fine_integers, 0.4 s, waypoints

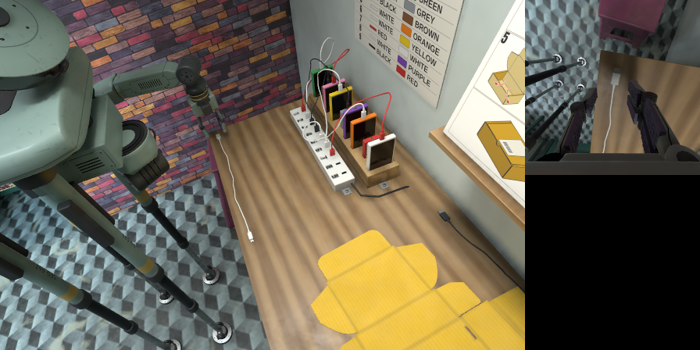R 427 242 54, 0 0 -100, 99 17 -1, 50. Base. Camera 497 -696 798, 3 66 -75, 94 -28 -20
42736,24162,5417,-20284,-23972,91,4999,0,0,0

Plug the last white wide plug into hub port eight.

42903,24248,3535,-21632,-22796,-51,2995,1,3,-1
